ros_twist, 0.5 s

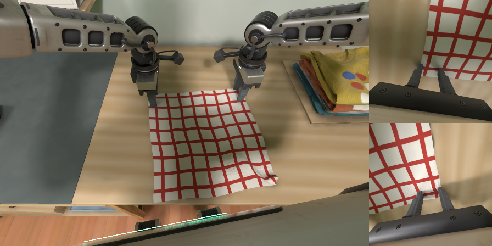R 466 -254 814, 0 0 -100, 100 -6 0, 38. L 492 20 814, 0 0 -100, -99 15 0, 38. Base. Head -10 58. Camera 106 -12 1256, 52 -9 -85, -17 -98 0

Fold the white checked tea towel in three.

right_twist: {linear: {x: 0.000, y: 0.000, z: 0.002}, angular: {x: 0.00, y: 0.00, z: 0.00}}
right_gripper: {position: 0.029}
left_twist: {linear: {x: 0.000, y: 0.000, z: 0.001}, angular: {x: 0.00, y: -0.01, z: 0.00}}
left_gripper: {position: 0.030}
cmd_vel: {linear: {x: 0.000, y: 0.000}, angular: {z: 0.000}}
head: {pan: 0.00, tilt: 0.00}
